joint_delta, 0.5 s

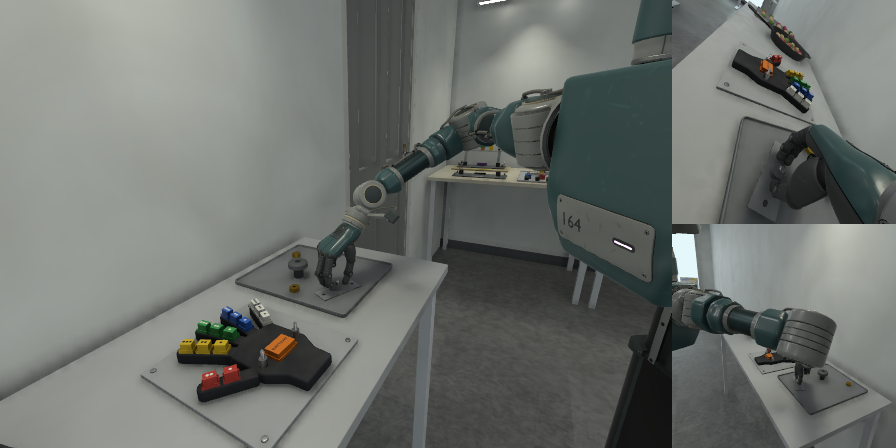R joints 75 95 -105 114 100 -26 -30, 400 -348 27, 3 3 -100, 81 58 4, 28, tips 15 25 125, 24 68 125, 6 68 125, -10 40 66, -21 39 60. Torso joints 723. Base. Camera 385 355 407, 2 -95 -31, -100 -1 -3

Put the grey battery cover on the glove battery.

R496494498496496504497486t500507499i500493500m500493500r500500500l500500500 B500500500
